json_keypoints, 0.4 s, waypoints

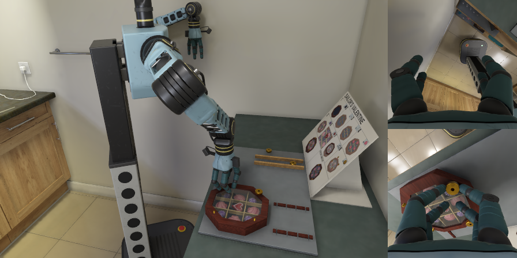R 238 -359 64, 4 -7 -100, 82 58 -1, 21, tips 18 -18 131, 19 19 131, -19 14 130, -19 -14 130. L 322 359 376, 0 0 -100, 0 -100 0, 106, tips 19 61 131, 19 -61 131, -19 -61 131, -19 61 131. Base. Camera -32 -1072 662, 20 87 -44, 97 -24 -4
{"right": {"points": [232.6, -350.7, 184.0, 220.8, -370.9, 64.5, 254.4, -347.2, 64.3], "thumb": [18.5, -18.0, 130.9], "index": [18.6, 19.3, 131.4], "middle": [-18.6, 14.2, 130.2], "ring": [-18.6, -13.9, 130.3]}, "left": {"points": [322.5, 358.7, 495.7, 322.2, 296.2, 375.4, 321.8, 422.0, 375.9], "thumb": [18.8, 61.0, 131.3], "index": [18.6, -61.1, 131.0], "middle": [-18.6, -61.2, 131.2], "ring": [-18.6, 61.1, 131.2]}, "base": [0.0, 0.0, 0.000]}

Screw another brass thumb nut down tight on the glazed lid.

{"right": {"points": [228.3, -352.2, 184.5, 217.0, -363.3, 65.0, 240.6, -360.5, 64.8], "thumb": [18.5, -1.1, 124.7], "index": [18.6, -5.2, 120.9], "middle": [-18.6, -3.3, 121.6], "ring": [-18.6, 3.6, 121.6]}, "left": {"points": [322.4, 358.6, 495.8, 322.3, 295.9, 375.6, 321.9, 421.9, 375.9], "thumb": [18.9, 60.8, 131.3], "index": [18.6, -61.2, 130.9], "middle": [-18.6, -61.4, 131.2], "ring": [-18.6, 60.7, 131.1]}, "base": [0.0, -0.1, 0.000]}
